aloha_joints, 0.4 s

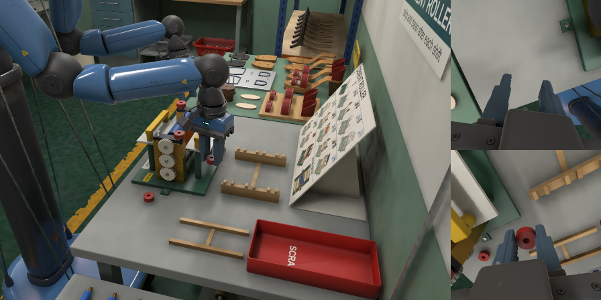R joints -19 22 76 0 -98 -55, 547 -59 964, 1 0 -100, 96 -28 1, 27. L joints 27 -16 118 14 -92 -55, 363 297 953, 25 -15 -96, -50 -87 0, 39. Torso joints 834. Base. Camera 744 -787 1467, -18 82 -54, 97 24 3
[0.468, -0.279, 2.051, 0.248, -1.608, -0.963, 0.41, -0.323, 0.390, 1.329, 0.001, -1.712, -0.966, 0.28, 0.834, 0.000, 0.000, 0.000]

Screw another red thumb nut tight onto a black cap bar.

[0.469, -0.280, 2.053, 0.249, -1.608, -0.965, 0.41, -0.506, 0.421, 1.453, 0.000, -1.873, -1.139, 0.14, 0.834, 0.000, 0.000, -0.001]
